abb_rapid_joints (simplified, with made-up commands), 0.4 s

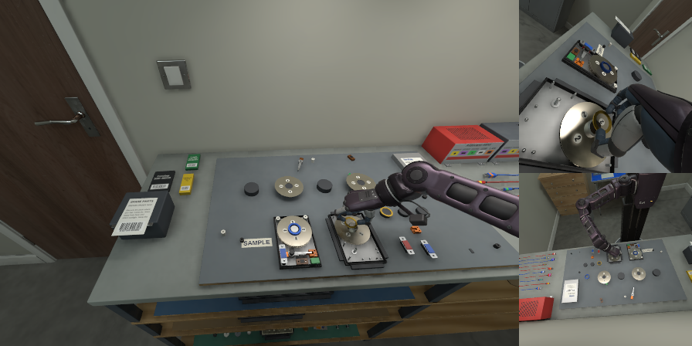R joints 78 71 -92 96 118 -55 -63, 451 -266 881, 1 1 -100, 27 96 1, 18, tips 14 18 91, 14 59 92, 5 38 53, -8 36 47, -18 35 43. Torso joints 639. Base. Camera 133 -8 1366, 73 -3 -68, -5 -100 0
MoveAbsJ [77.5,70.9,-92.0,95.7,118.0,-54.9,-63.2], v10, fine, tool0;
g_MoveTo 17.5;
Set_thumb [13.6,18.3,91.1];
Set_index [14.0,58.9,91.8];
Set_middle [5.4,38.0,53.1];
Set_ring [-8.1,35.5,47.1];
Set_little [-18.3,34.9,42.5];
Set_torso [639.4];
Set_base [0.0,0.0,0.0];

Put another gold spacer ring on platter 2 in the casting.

MoveAbsJ [76.7,71.5,-91.9,95.2,118.8,-55.7,-65.5], v30, fine, tool0;
g_MoveTo 2.2;
Set_thumb [13.8,24.8,88.8];
Set_index [15.2,51.7,89.1];
Set_middle [5.4,38.0,53.0];
Set_ring [-8.2,34.8,47.9];
Set_little [-18.1,35.0,42.4];
